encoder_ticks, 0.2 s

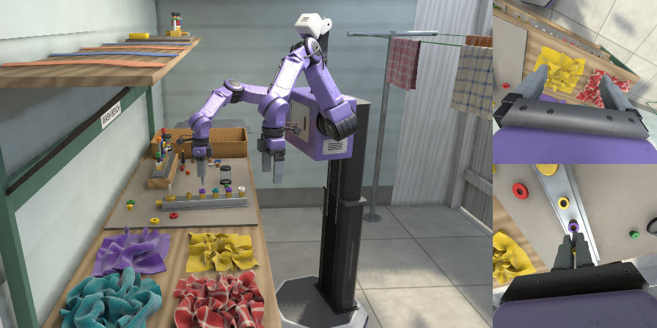R joints 104 7 66 70 84 89 52, 555 3 154, 1 -1 -100, -36 -93 0, 11. L joints 157 -14 -42 113 49 -73 -31, 405 425 291, 0 0 -100, 0 100 0, 94. Torso joints 815. Base. Camera 823 1552 749, -27 -90 -33, -96 28 0
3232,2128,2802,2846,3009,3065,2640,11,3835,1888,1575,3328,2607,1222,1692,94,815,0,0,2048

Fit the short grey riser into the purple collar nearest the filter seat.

3218,2122,2798,2839,3003,3051,2646,0,3835,1887,1575,3328,2607,1222,1693,94,815,0,0,2048
